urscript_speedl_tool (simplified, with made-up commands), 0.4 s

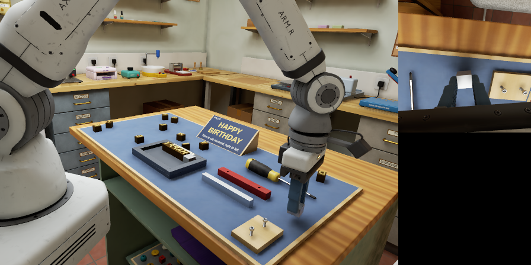R 209 309 478, 1 100 0, -62 0 -79, 24. Base. Camera 360, 2 33 94, 100 -5 0

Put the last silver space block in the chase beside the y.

speedl(in_tool([-0.196, -0.030, -0.045, 0.00, 0.00, 0.08]), a=5)
rq_move(212)
set_base([0.000, 0.000, 0.000])
